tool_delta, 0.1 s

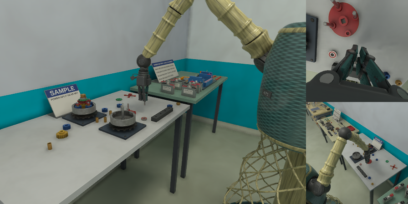R -50 382 1176, 0 100 0, 50 0 86, 8. Base. Camera 483, 1 33 94, 100 -3 0

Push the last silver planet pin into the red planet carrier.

R532470515501501500492 B500500500
